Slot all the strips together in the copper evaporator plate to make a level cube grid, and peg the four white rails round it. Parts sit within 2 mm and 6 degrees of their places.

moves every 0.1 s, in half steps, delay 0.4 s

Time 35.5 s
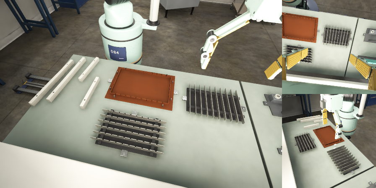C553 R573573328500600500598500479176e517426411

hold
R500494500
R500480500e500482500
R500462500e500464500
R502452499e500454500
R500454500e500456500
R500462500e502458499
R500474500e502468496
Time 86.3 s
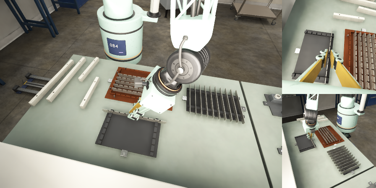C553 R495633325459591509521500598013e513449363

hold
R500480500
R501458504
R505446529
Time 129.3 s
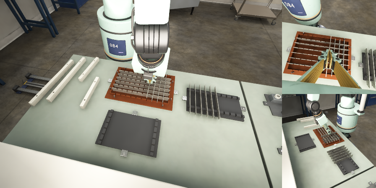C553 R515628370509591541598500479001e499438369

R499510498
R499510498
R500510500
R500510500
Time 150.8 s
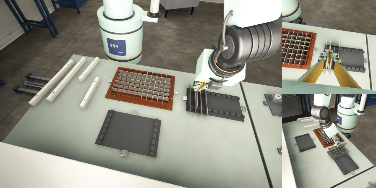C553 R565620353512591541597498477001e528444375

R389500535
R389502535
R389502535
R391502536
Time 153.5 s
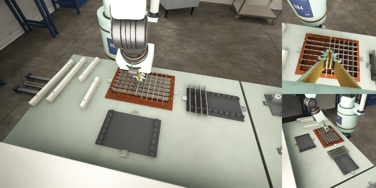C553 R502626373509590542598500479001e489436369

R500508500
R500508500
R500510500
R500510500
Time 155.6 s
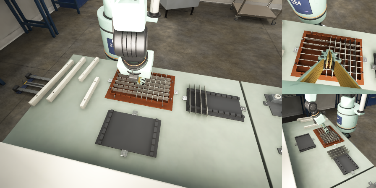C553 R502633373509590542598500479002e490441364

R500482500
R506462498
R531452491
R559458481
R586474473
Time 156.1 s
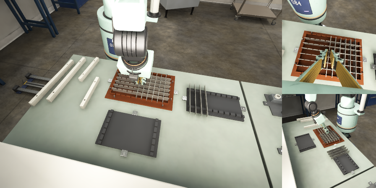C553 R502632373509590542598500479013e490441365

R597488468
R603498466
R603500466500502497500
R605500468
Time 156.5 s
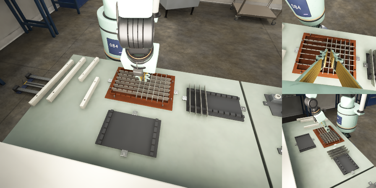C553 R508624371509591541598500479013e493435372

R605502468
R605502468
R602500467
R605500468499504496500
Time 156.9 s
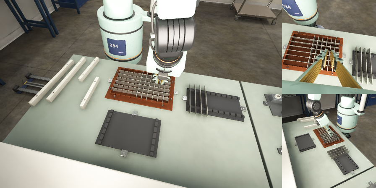C553 R529622364507591542598502480013e507437373

R605502468
R605502468
R602504467
R592508470
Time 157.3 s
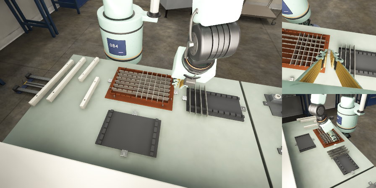C553 R550622357507591542598502480013e520442373

R578512476
R552520484
R527522492
R509518498
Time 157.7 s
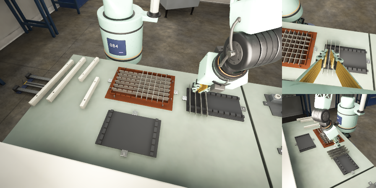C553 R571622351508591542598502479013e532448373

R504510499
R502506499
hold
hold
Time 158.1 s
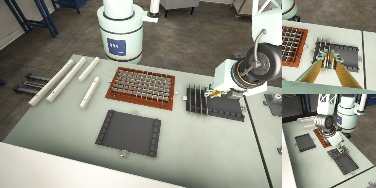C553 R583625347508590542598501479013e539454371

hold
R500510500
R500520500
R501526502
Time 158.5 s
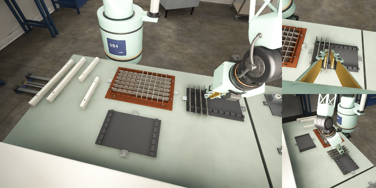C553 R583627347509591542598500478013e539455371

R501522502
R500514500
hold
hold
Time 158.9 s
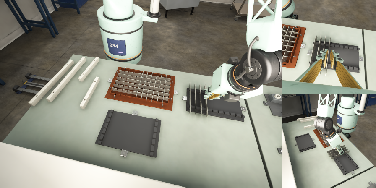C553 R583629347510591541598500478013e539456370

R500498500500500500487
hold
hold
hold
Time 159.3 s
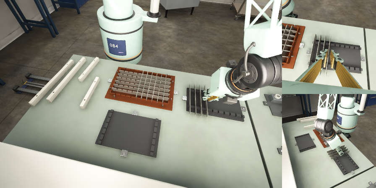C553 R583632347510590541598500478013e540458368

hold
hold
R500482500
R498462501
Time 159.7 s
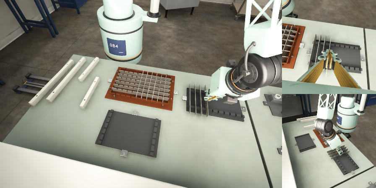C553 R583632347510590542598500478001e540458369

R482442507
R462440513
R434454520
R410476526
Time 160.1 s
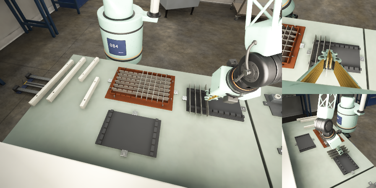C553 R583630347510590542598500478001e540457369

R401494530
R397500531
R400502532
R400500532
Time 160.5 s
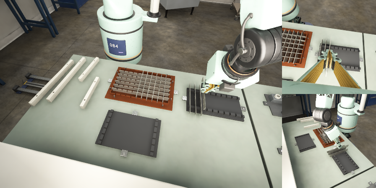C553 R573619350510591540597499477001e532447375

R398500533
R397500531
R397500531
R400500532501496504500
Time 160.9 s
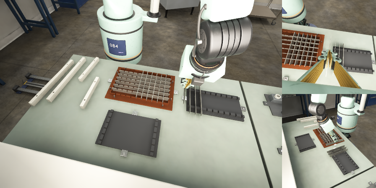C553 R552619357512591541597498477001e520440375

R400500532
R400500532
R398502530
R400504529
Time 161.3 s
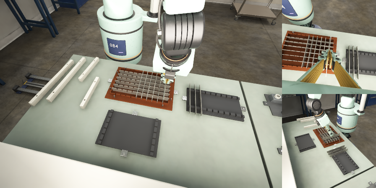C553 R531619363512591541597498477001e507435375

R410508526
R426514523
R453518515
R475522507
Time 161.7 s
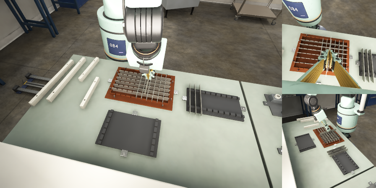C553 R512619369511591541598498478001e494432375

R491516502
R497510500
R500506500
R502506499
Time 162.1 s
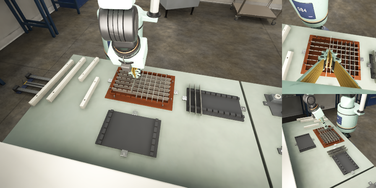C553 R496622374511591541598498478001e483432373

hold
R500502500
hold
hold
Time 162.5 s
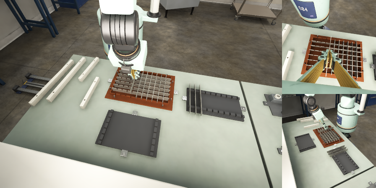C553 R496624374509591541598500479001e484434371

hold
hold
R502502499
R503506500
R501508502
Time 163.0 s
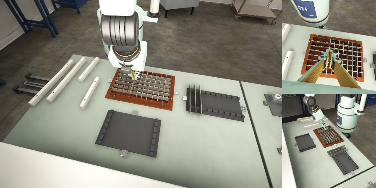C553 R496625374509591541598500479001e484434371

R500510500
R499508498
R500510500
R500510500
R500510500
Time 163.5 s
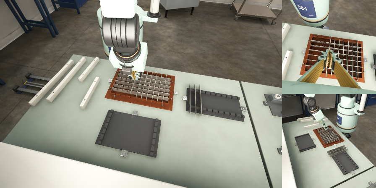C553 R496626374509591541598500479001e485435370

R500508500
R500510500
R500510500
R500510500
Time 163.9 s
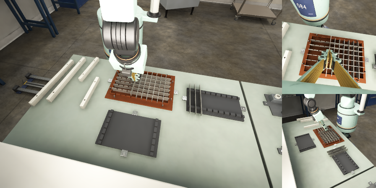C553 R496628374509591541598500479001e485437368

R500508500
R500510500
R500510500
R500508500
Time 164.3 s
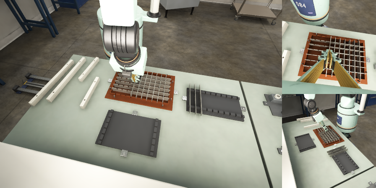C553 R496630374509591541598500479001e485439366

R500504500
hold
hold
R500502500500500500510
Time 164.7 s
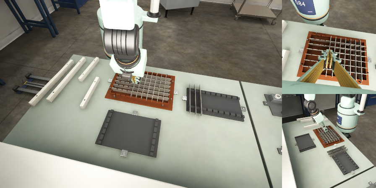C553 R496632374509591541598500479001e485440364

R500500500500500500507
hold
hold
hold
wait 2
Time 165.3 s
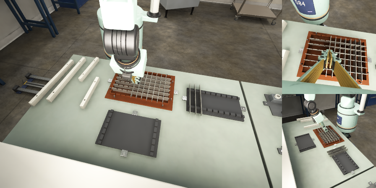C553 R496632374509591541598500479007e485441364

hold
R500482500
R506462498
R531452491
R559458481
R584474474
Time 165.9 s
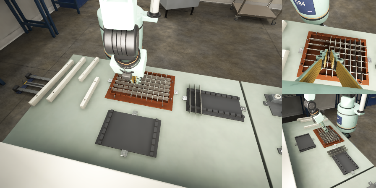C553 R496632374509591541598500479013e485441364

R597486471
R603498466
R603500466
R602502467
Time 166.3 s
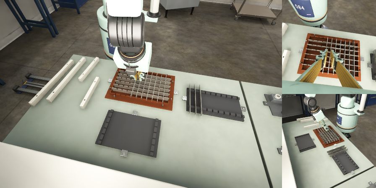C553 R502624372509591541598500479013e489434371

R603502466
R605502468
R605502468
R603500469
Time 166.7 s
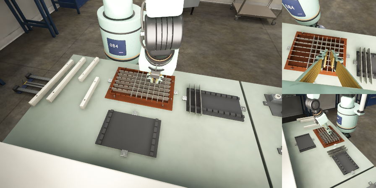C553 R523622366507591541598502480013e503436373

R603500469
R603502466499504496500
R602504467
R592508470
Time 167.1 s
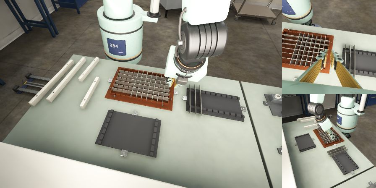C553 R541622360507591542598502480013e517441373

R578514476
R550518486
R525522493
R509518495
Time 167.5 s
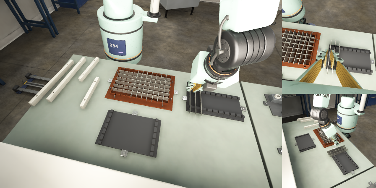C553 R565622352507591542598502479013e529446373

R503512498
R500506500
hold
hold
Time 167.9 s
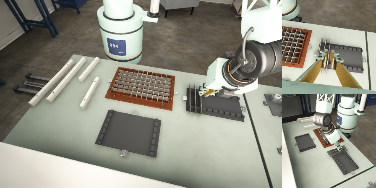C553 R576625349508590542598502479013e535452371

hold
R500512500
R500522500
R500526500
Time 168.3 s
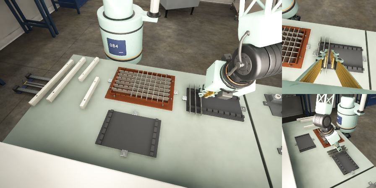C553 R577627348509591541598500478013e535453370

R500520500
R500512500
hold
hold
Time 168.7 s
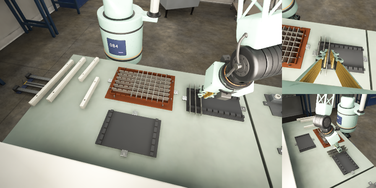C553 R577628349509591541598500478013e536454370

R500500500500500500487
R500500500
hold
hold
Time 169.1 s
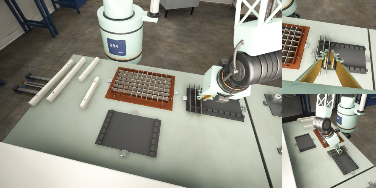C553 R577632348509591541598500478013e537456368

hold
hold
R500478500
R496456501
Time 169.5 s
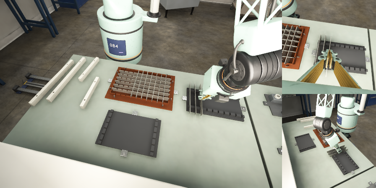C553 R577632348509591541598500478001e537456368

R473438508
R447440517
R418460525
R398484530
R389500535
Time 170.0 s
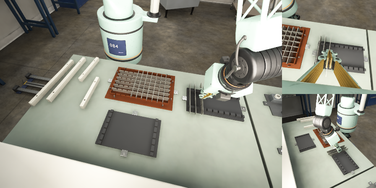C553 R577628349509591541598500478001e535453370

R388500536
R389500535
R391500533
R389500535
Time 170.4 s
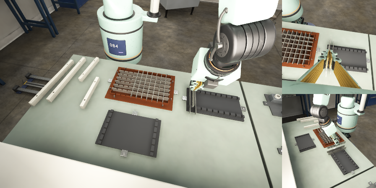C553 R564619352511591540597498478001e524442375

R388502536
R388500533
R388500536
R388502536
